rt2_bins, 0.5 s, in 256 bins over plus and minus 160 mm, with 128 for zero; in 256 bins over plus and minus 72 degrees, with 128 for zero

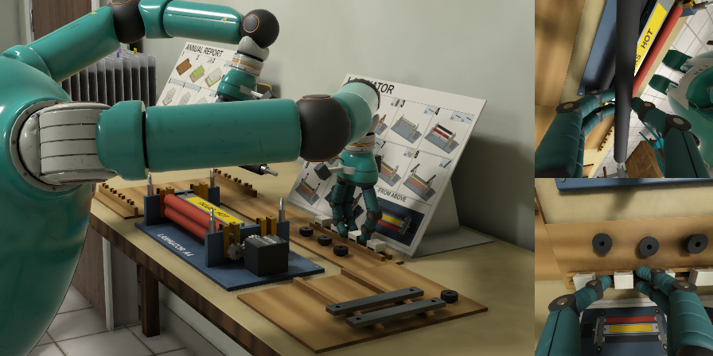R 612 -148 836, 1 0 -100, 0 100 0, 34, tips 0 -26 146, 12 25 147, -12 24 146. L 455 82 961, -39 1 -92, -85 -38 35, 18, tips 0 17 145, 12 -18 146, -12 -18 146. Base. Camera -274 -1378 1308, 48 84 -24, 87 -50 0

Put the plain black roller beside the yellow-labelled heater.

0 128 128 128 128 128 128 186 128 128 128 128 128 128 128 128 128 121 78 94 110 137 94 248 128 128 128 128 128 128 128 128 128 128 128 128
